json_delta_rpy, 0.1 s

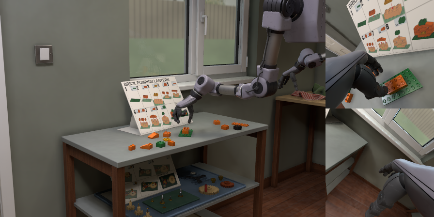R 365 -428 198, 0 0 -100, 100 0 0, 96, tips 15 -12 123, 26 105 124, 5 106 125, -16 106 122, -40 102 103. L 498 313 74, 0 0 -100, -71 -70 0, 40, tips 15 -19 125, 23 -73 126, 5 -74 126, -11 -40 65, -27 -38 58. Base. Camera -833 1570 477, 75 -63 -18, -64 -77 0

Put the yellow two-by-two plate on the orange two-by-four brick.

{"left": {"position": {"x": -0.3, "y": 1.1, "z": 0.9}, "grip": 0.40}}
